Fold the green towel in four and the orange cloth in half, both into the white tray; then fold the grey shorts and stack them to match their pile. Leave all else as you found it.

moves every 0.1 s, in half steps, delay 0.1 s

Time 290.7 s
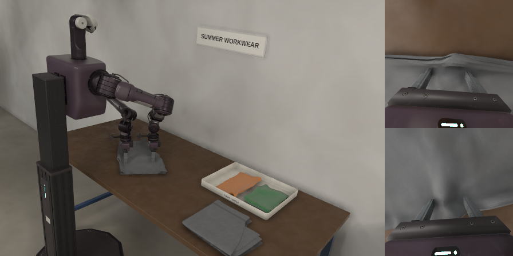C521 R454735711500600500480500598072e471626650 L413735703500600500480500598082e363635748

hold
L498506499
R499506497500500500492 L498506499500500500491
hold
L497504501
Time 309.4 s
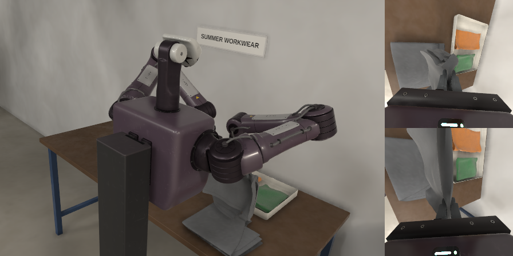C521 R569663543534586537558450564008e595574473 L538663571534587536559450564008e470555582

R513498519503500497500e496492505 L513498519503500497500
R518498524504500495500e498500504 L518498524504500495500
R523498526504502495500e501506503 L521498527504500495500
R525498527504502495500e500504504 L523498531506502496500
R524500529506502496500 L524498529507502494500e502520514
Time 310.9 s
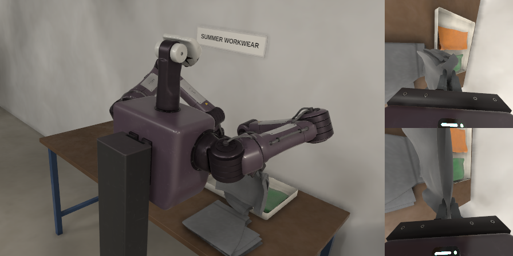C521 R584669560542579545554439558008e594578477 L553669589542579545554439558008e473568588

hold
hold
hold
hold
hold
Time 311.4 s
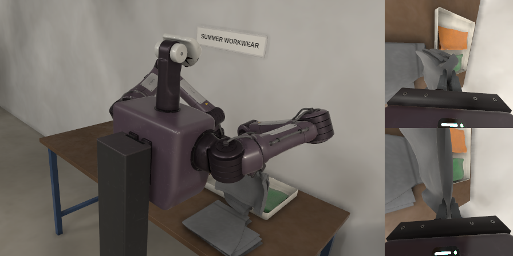C521 R584669560542579545554438557008e595578476 L553669588542579545554439558008e473568588

hold
hold
hold
hold
hold
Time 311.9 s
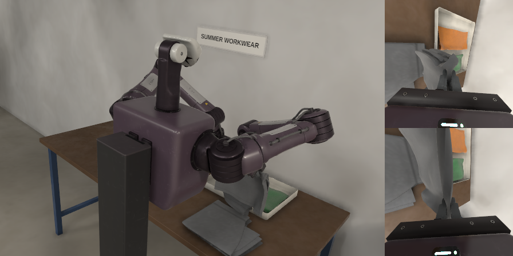C521 R584669560542579545554438557008e595578476 L553669588542579545554439558008e473568588

hold
hold
R503498503 L504498506503500499500
R510498511 L511498514
R517504521501500498500 L518504519503502497500e500522509
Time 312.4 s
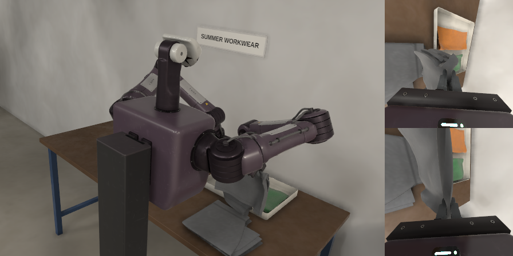C521 R585669561542579545554438557008e595578476 L554669590542579545554438558008e473569588

R519512522502500496500 L519512522e500538515
R509524513 L510524516503500497500
R501536503503500497500 L500536504504500495500
R494542493503500497500 L494542493
R492540490503500497500 L492542490503500497500e507540508
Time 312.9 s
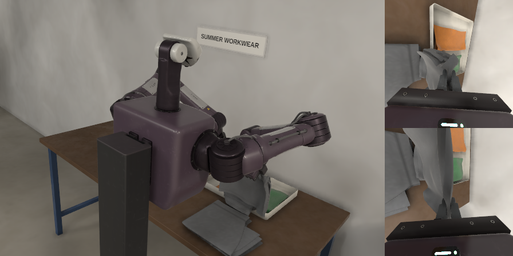C521 R588676565544577546553436556008e594582479 L557676594544577547553436556008e474576591

R489540486503500497500 L489540486503500497500e502544510
R483538483503500497500 L483538483503500497500e503540508
R481534480 L481534480503500497500
R476532476502500496500 L478532477503500497500e499538506
R476528471504500495500 L475528473504500495500e494542508
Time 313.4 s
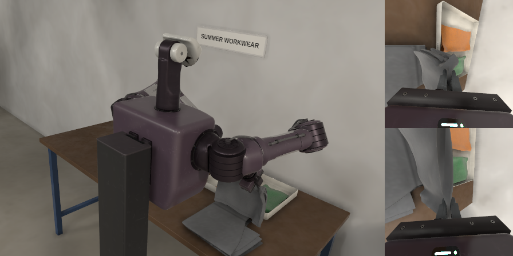C521 R583688560546575548551434555008e594589482 L553688589545574549551433554008e475588593

R472524470504500495500 L471524471504500495500e495536506
R472520470503500497500 L472520470504500495500e502526501
R470518469503500497500e496516509 L470518469504500495500e505520498
R471516467503500497500e495516511 L470516469503500497500e506518501
R469516466504500495500e495522511 L470516469503500497500e508520497
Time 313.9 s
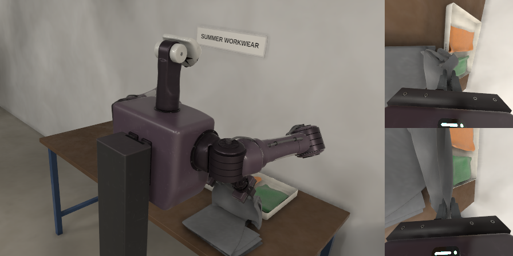C521 R577693553548572551549430553008e594594483 L546693581548571551549430552008e475594594

R470518469504500495500e495528511 L470518469504500495500
R472522470503500497500e494528508 L470520469504500495500
R473522472504500495500e493532510 L471524471506500496500
R474524470504500495500e492536507 L473526472506500496500
R474528470504502495500e490542511 L475526473506500496500
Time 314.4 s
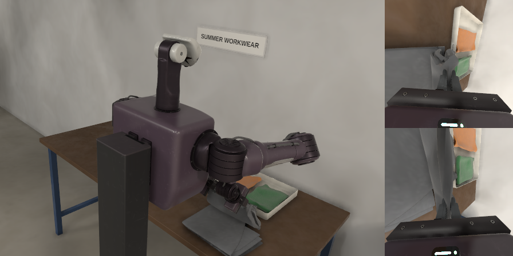C521 R569699545550568554546427550008e593601486 L539700574550567554546426549008e477602593

R475528473504500495500e490540507 L475526473504500495500
R475526473504500495500e489540506 L475528473504500495500
R475526473504500495500e489540506 L475528473506500496500
R475528473504500495500 L474528475506500496500
R475528473504500495500 L476528476504500495500
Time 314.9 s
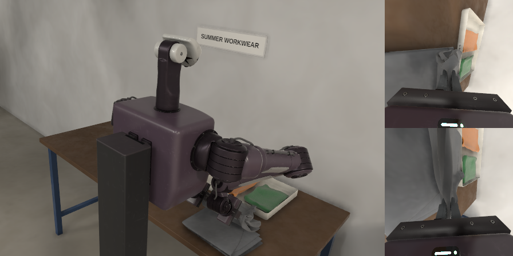C521 R563707538553564556543423547008e590614487 L532708567553563557543422546008e479613590

R475528473504500495500 L477528474504500495500
R475528473506500496500 L475528473504500495500
R475528473506500496500 L475528473506500496500
R475526473504500495500 L475526473506500496500
R477526474504500495500 L476526476504500495500
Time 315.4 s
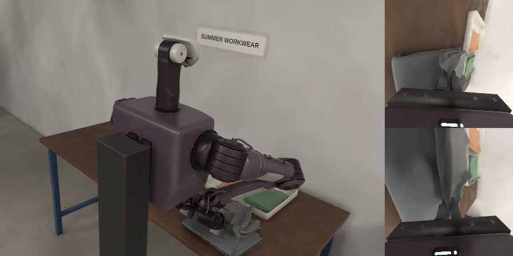C521 R556717530555558559540419543008e585627486 L525717559555558560540419542008e481625585

R478524477503500497500 L480524477504500495500
R484518482503500497500 L484520482
R489512486 L487514485501500498500
R493506492 L491506491501500498500
R495502496
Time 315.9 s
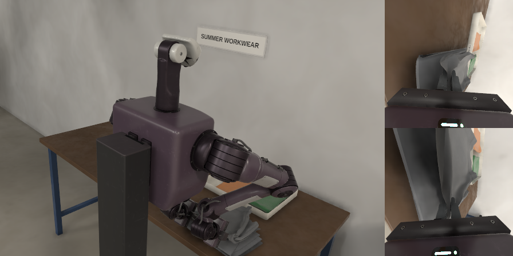C521 R552721526557556561538417541008e581633487 L522722555557556561538417541008e482630581

L498498499
hold
hold
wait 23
R492502494 L492502494
R485506489 L483506490
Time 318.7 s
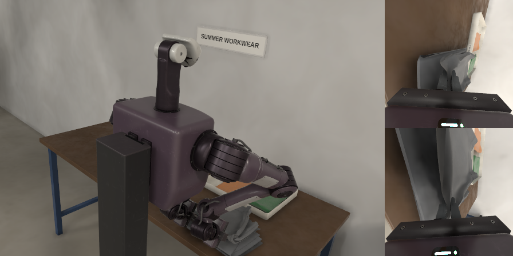C521 R552722526556556561538417541008e581633487 L521722555557555561538417541008e482631581

R482508487 L480508486
R484506488 L482506487
R490504493 L488502492
hold
L496500498
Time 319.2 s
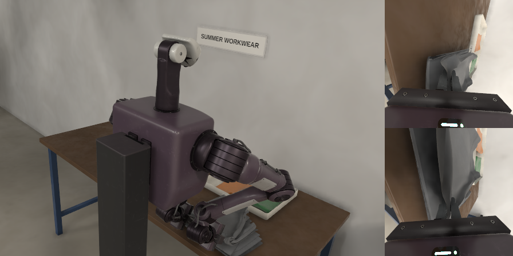C521 R548723524556556561538417541008e579636486 L518723552557555561538417540008e481633580

R499498497
hold
R499498497500502500522 L499500497499500502522
hold
R499500497 L497498497
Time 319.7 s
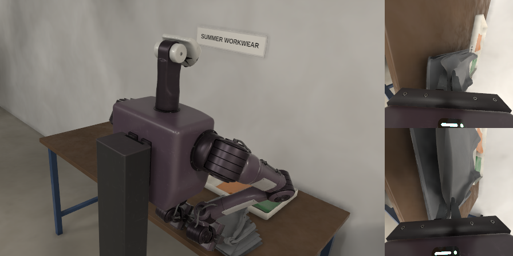C521 R548723524557556560538417541008e580637486 L518724552557556560538417541008e481633580

L497498497500498500500
hold
hold
hold
R494498495 L493504492
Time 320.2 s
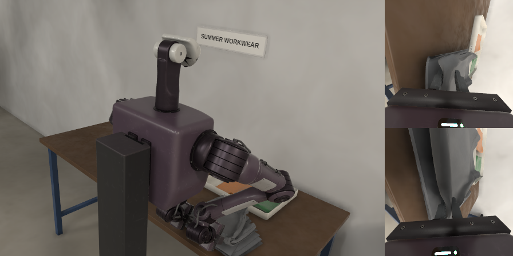C521 R548724524557556560539417541019e579637486 L518723552556556561538417541029e480634580

R485502484 L486502487
R476500476497500503500 L478500477497500503500
R472498470496500505500 L473498472496500505500e478518499
R469494466495500506500 L469494466496500505500e473520501
R468492465493498506500 L469490466493500506500e474516503
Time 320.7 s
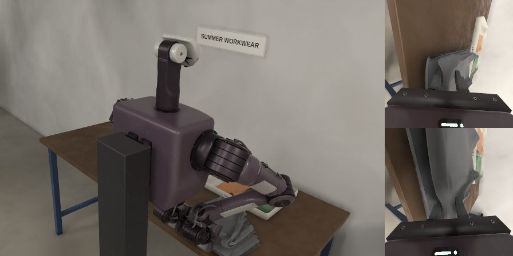C521 R545723520557557560539418541030e580639482 L514723549555558560539418542029e477637580

R471486471494498504500 L474486470493500506500e472510507
R476486476495500506500 L476486476493500506500
R481486480496500505500 L481486480496500505500
R485488484497500503500 L487488485497500503500
L493494490
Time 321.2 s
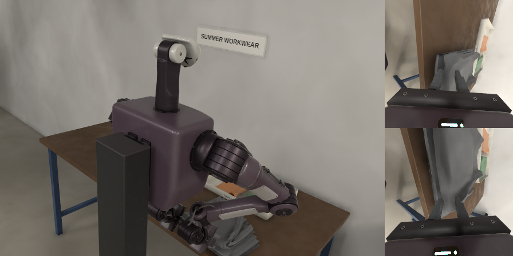C521 R537719512553564556543423547030e581643474 L507719541552564557544423547030e469640582

hold
hold
hold
hold
R497486497496500505500 L496486498497500503503
R498472495492500507504 L494472499492500507504
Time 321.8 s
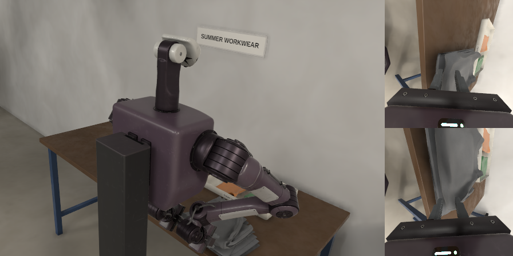C521 R537719512553564556544423547030e581643474 L507719540552565556544424547030e469640582

R499460493489500510500 L491460500489500510500
R502452492484500515506 L493452501485500513507
R509442495484500515500 L496444509485500513500
R518438504487500514500 L501438518487500514500
R527442513488500512500 L510442527488500512500
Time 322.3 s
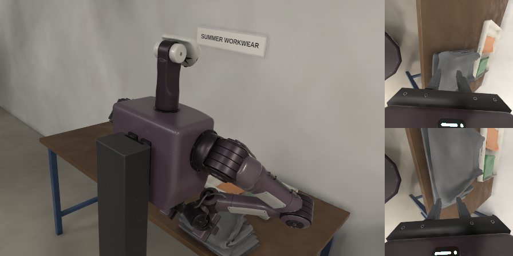C521 R538708511545576547552435555036e589641456 L505708541544576548551435556037e451636588

R532448517491500509505 L515448534490500508504
R531458519492498507500 L516458532491502505500e390510462
R527468519495498506500e458518419 L515468529494502504500e410516452
R526474516496500505500e456518438 L517472525496502505500e427530440
R527472519497500503500 L517472525496500505500e439542423
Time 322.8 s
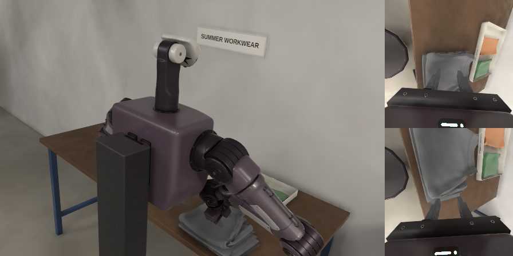C521 R546695515537584539558446561041e581645425 L509695549537584540557445561041e418640580

R531472519496498505500 L516470532496500505500e454558404
R536470523496500505500e393562470 L518470537496500505503e476572385
R541470521494502504503e386564498 L518470542495500506500e503578374
R546472525493500506500e385564529 L522472548493498506500e538574379
R545476527493500506504e400556550 L525478547493498506504e561564402
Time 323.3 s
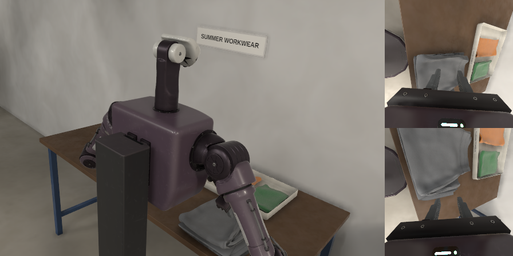C521 R555687520532588535560452564041e555659415 L513687559533588535561452563041e408656551

R536482523496500505500e433538555 L520484538495498506500
R527488519497500503500 L517488525496500505500
R511492510 L508492510
L502496501
R496498498500500500500
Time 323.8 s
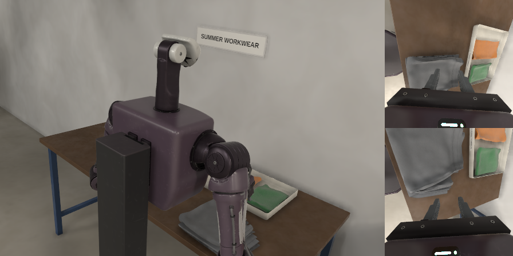C521 R564683526529591531562458566045e539668426 L518683568529591531562458566045e421667534

hold
R498500499
hold
hold
hold
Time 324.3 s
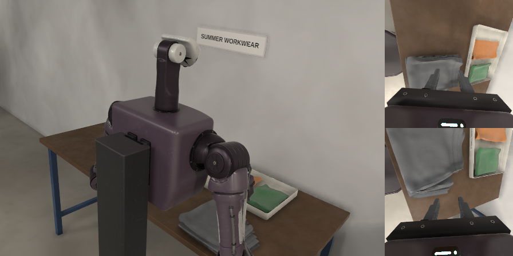C521 R564683526528591531562458566045e538668426 L518683568529591531562458566045e421667534

L501498498
hold
hold
R500500500500500500506 L500500500500500500506
R499506506497498501500 L506506501497500501500
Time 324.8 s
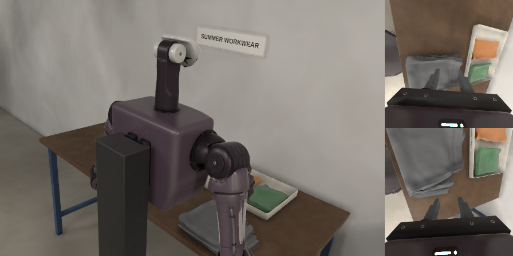C521 R564683526528591531562458566045e538668426 L519683568529591531562458566045e421668535

R499512517494496504516 L513514500496500505516
R499522526492494507500 L524522500492500507500
R498530532490492508519 L530530503490500508520
R497536536487490509500 L532534502489498510500
R496536538487488509509 L535538501488500512508
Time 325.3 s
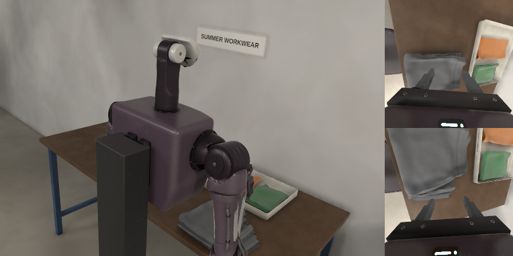C521 R564689532522594525560467573071e534671435 L525689569523594524564466569071e430670533

R497538536487488509500 L534540503486500511500
R495540535486490511506 L532542502486500511507
R493542534486490511500 L530542501488500512500
R493542534487490509506 L530542503489500510505
R493542534488490508500 L531542504489500510500
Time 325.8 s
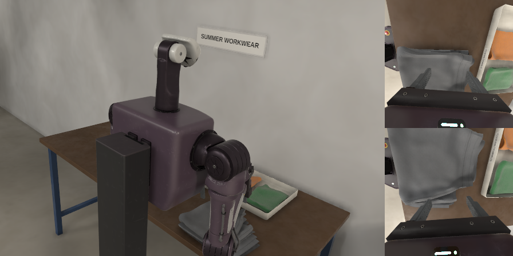C521 R563702544509599512554485583092e531672454 L535702570511599511567485572091e448672531

R493542534488490508504 L532544502489500510504
R492544532488490508500 L528546502489500510500
R492546527488490508500 L523548502489500510500
R495546515490492507500 L513548501492500507500
R498544504 L503546499497500503500
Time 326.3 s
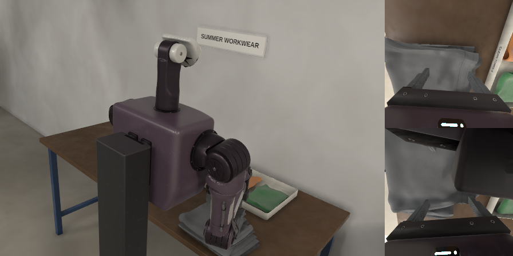C521 R561714552501600501547498588096e532670465 L542714571501600501568498573095e459671532

R499536497499498502500 L497538497
R500526496 L497526497500500500500
R501512498 L498514499
R501504498
hold
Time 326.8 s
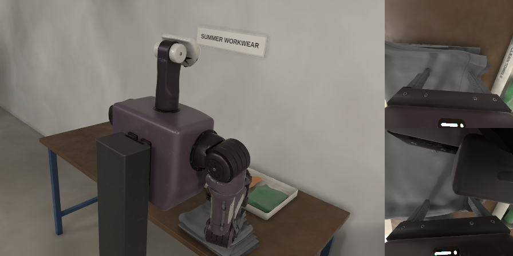C521 R562721552500600500546500589096e533670466 L542723571500600500568500573095e460670532

hold
hold
hold
L496498498
hold
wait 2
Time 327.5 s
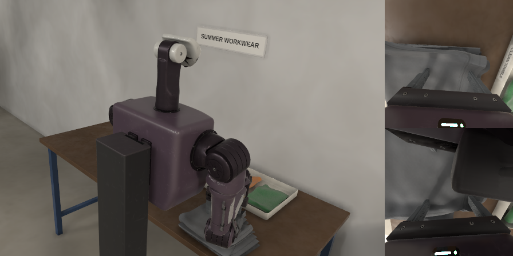C521 R562722552500600500546500589096e533670466 L542722571500600500568500573095e460671532

R500500500498500499500
R501500498 L497500501499500502500
R504500495496500498500 L497500503498500504500
R507500494496500500500 L496500505497500505500
R509502495494500499500 L493500506497500505500
R508502493494500499500 L491502505497500505500
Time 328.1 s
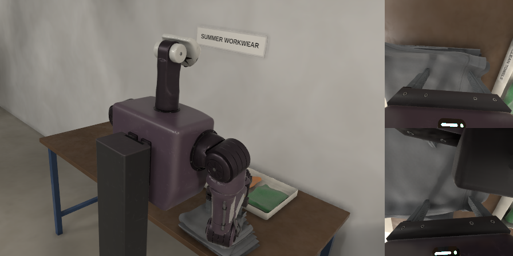C521 R563722551500600497546502589096e534670467 L541723572498600499568502573095e461670532

R508502493493500501500 L489502504498500508500
R510502492493500501500 L489500506498500508500
R512500492494498499500 L490500508497500505500
R513502491494500499500 L490502508497500505500
R513502491496500500500 L485502509
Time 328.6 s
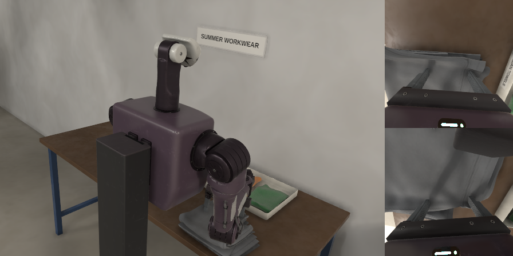C521 R566723550500600491545508589096e536669469 L539723574491600497568508573095e463670534

R516502490498500499500 L484502510499500502500
R516502490 L483500512
R516502490 L483500512
R516502490 L483502512
R513500491 L484502510
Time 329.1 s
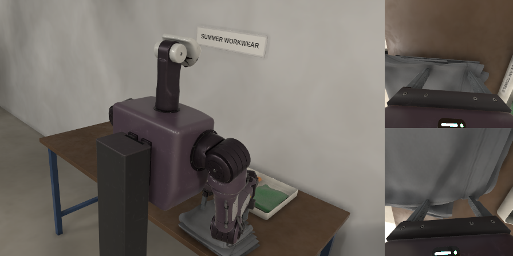C521 R570724547500599489545510589096e538669469 L536724578490599496568510573095e462670535

R510500493 L488502508
R507500494 L491500505
hold
L497500501
hold
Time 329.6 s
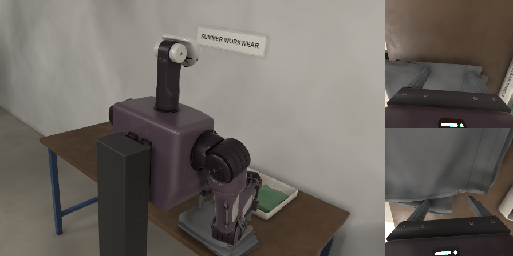C521 R573724546500599489545510589096e539669468 L533724580490599496568510573095e461670535

hold
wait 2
R498484499503500499500 L498486499503500499500
R498470499505502498500 L498470499506500496500
R499456497509504495500 L499456497508500493500
R498446495511504494503 L499446497509500491503
